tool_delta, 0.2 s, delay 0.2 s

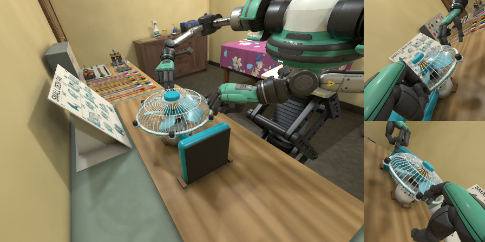R -74 291 657, -3 91 -42, -5 -42 -91, 61, tips 15 9 124, 23 85 125, 6 85 126, -10 40 66, -22 39 60. L 80 275 429, -44 87 21, 79 49 -36, 0, tips 21 -44 81, 17 -48 125, 6 -44 75, -10 -40 66, -22 -39 60. Base. Camera 1246, -5 57 82, 100 9 0

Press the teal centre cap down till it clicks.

R503501501500500499501t501499500i502503500m500499500r500500500l500500500 L494497503t500500500i500500500m500500500r500500500l500500500 B500500500
